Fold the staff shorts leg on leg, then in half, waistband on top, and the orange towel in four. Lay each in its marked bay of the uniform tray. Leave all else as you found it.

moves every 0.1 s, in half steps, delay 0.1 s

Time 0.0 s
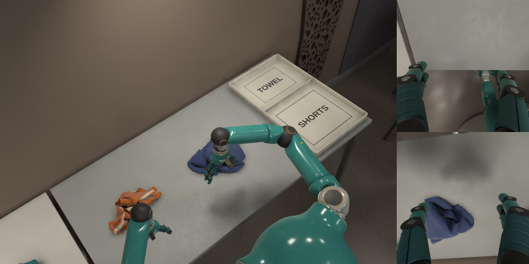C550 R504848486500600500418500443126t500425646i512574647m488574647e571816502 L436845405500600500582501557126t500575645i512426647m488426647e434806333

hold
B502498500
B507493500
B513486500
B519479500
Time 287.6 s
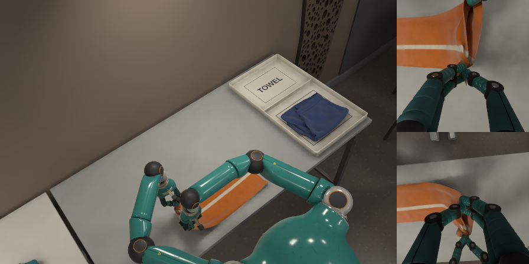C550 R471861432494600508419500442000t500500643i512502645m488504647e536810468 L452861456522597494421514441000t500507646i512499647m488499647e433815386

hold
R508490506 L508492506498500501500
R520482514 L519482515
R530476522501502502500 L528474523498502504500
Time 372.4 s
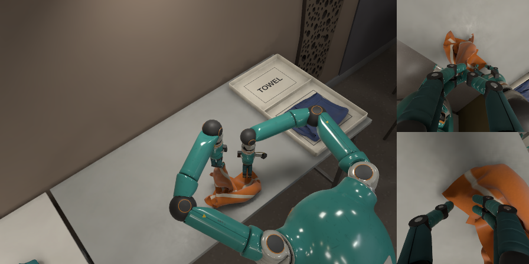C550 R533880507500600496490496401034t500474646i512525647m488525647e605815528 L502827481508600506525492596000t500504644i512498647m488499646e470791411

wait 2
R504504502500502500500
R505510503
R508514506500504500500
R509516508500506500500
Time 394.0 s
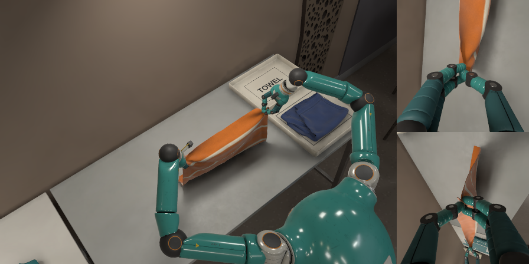C550 R557822543453588508548534419000t500495643i512507644m488505644e653800530 L465822479508588548560534427000t500502644i512498647m488501646e462802382

R533546452488500492500 L534544454489502491500
R531548454488500492500 L533546452488500492500
R533548455489498494500i500488495 L533548455488500492500
R533550455491498492500 L531550457489500491500
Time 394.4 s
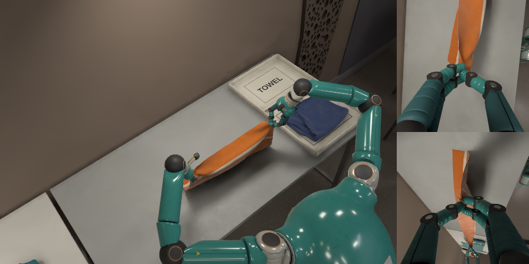C550 R565833532458591500550523417000t500495643i512507644m488505644e661802528 L473833467514591539562523425000t500501643i512497648m488501646e463803373

R531550457489500491500 L530550455489500491500
R530552458488500492500 L531552457491500492500
R530552458489500494500 L530552458489500494500
R530552458489500494500 L531552457488502492500
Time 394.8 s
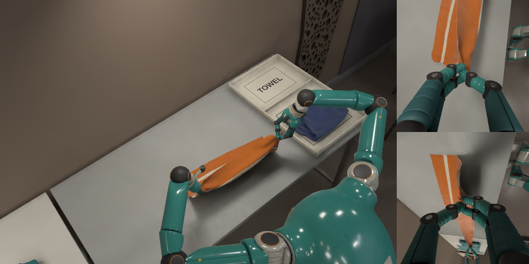C550 R571843523462592494551515415000t500495643i512507645m488505644e666804527 L479843459519592534563515424000t500501643i512497648m488501646e464803365

R531552457489500491500t500515492e522502491 L531550457489502491500
R531552457488500492500 L531550457489500491500
R531548457488498492500 L530550455489500491500
R533550455488498492500 L531550454488500492500
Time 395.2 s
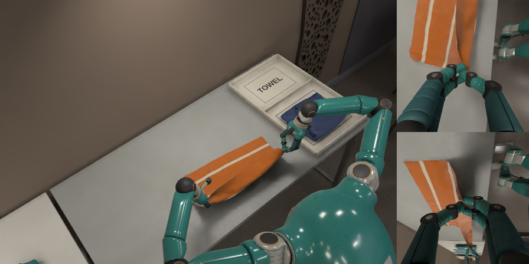C550 R577854514468594486551505414000t500495643i512507645m488505644e671805525 L486855449525593526563505423000t500501643i512497648m488501646e467802359

R531550454489500491500 L533548455488500492500
R531548457489500491500 L531546457489500494500
R527542461489500494500 L527542461491500492500
R523536466490500495500 L523536466492500494500
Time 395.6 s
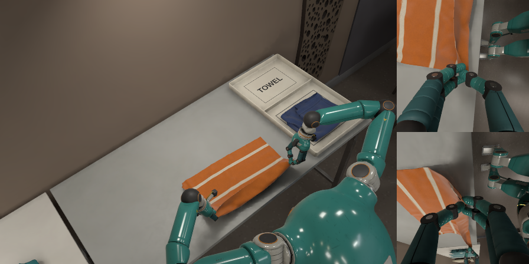C550 R584865504473594478552495415000t500495643i512507645m488505644e674808524 L493865440529594518563495423000t500501643i512497648m488501646e468802355

R519526476493500495500 L519526476493500495500
R512518484496500495500 L513518481495500497500
R506510492 L508510491
hold
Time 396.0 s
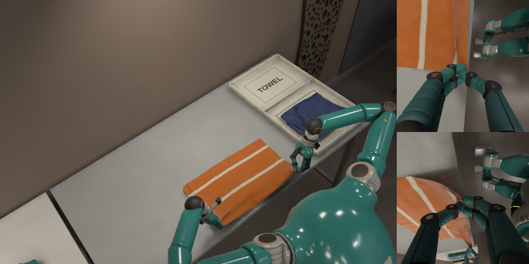C550 R588870499476594474551490415000t500495643i512507645m488505644e675809523 L497871434532594514563490423000t500501643i512497648m488501646e469801354

R500500500
hold
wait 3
R495494507500502500500 L494492505
R492486515500504500500 L489486512500498500500
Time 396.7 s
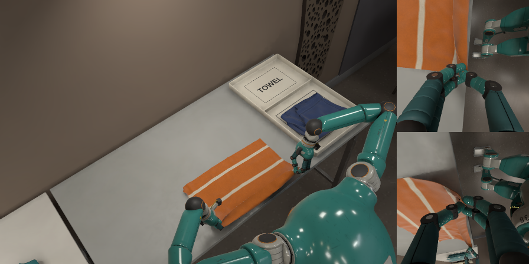C550 R588870499476594474551490415000t500495643i512507645m488505644e675809523 L497871435532594514563490423000t500501643i512497648m488501646e469801354

R489480521500506500500 L485480519500496500500
R486478526500508500500 L482476522500496500500
R484480527500508500500 L477476525501496502500
R483482529499508498500 L478480527501496502500
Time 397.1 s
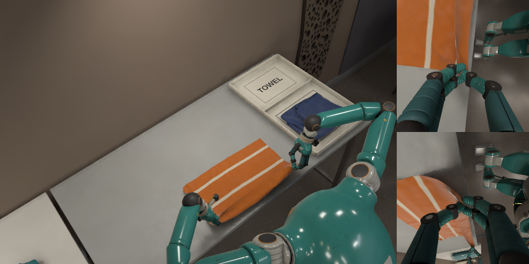C550 R585866504475594475547489412000t500495643i512507645m488505644e674808524 L493866439532594515565490424000t500501643i512497648m488501646e467803357

R482486531499508498500e484494506 L477482528500496500500
R481488533499508498500m500490495 L475484530500496500500e490508525
R481490530499506498500 L477488531498496501500e490504528
R481492530499506498500 L477488531498496501500e490506531
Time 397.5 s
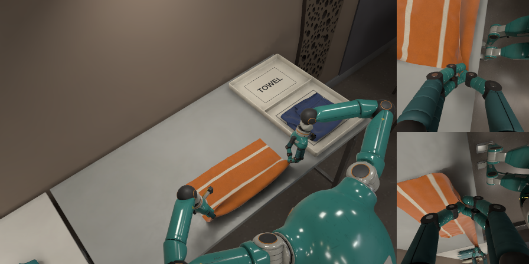C550 R581863510475594476542488410000t500495643i512507645m488503643e670808526 L488862445531594516567491426000t500501643i512497648m488501646e465804362

R481494533499508498500 L477490531499496498500e488516529
R481494533 L477492531e490514531
R483496526502506499500 L480496528500498500500
R486498520500506500500 L481496524498498501500
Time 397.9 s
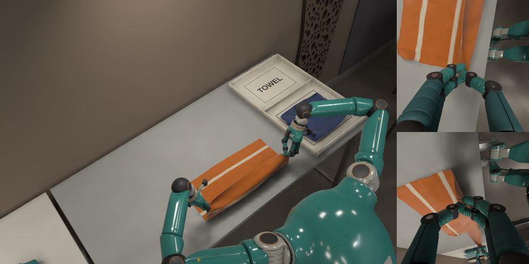C550 R577862517475594476538487408000t500495643i512507645m488503643e666809528 L483860452531594516568489428000t500501643i512497648m488501646e463807368

R489498518500504500500 L486498518
R493500514499502498500 L492500512500498500500
L495500507
R498500501
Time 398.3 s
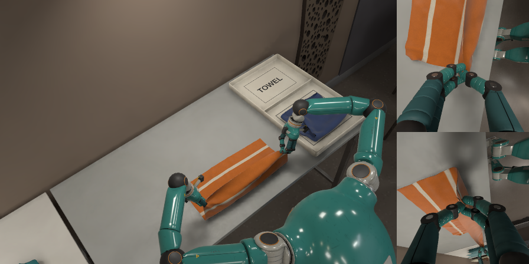C550 R575861521475594476535486407000t500495643i512507645m488503643e664809529 L480860455531594516569489429000t500501643i512497648m488501646e462808371

hold
hold
hold
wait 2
R495502510499502498500 L492502509499498498500
